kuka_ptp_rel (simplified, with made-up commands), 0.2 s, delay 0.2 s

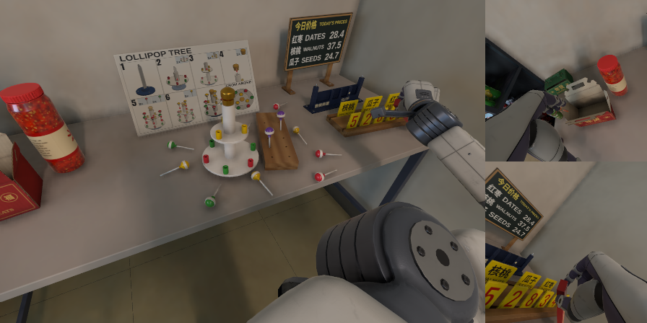R joints 115 143 -98 110 12 -41 59, 172 -827 151, 24 -67 -70, 27 -65 71, 4, tips 16 35 124, 16 63 125, 7 45 63, -10 43 56, -22 42 51. L joints 117 18 -74 67 76 -98 47, 623 80 393, 0 0 -100, -100 0 0, 96, tips 15 12 123, 21 -106 124, 4 -106 125, -13 -107 122, -28 -104 102. Torso joints 539. Base. Head -48 42. Camera 106 -63 477, 50 -56 -66, -75 -66 0

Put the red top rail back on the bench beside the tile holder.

R: PTP_REL {A1 -6.59, A2 -1.27, A3 0.13, A4 -0.55, A5 3.65, A6 2.30, A7 -3.74}
R: GRIP(0.0)
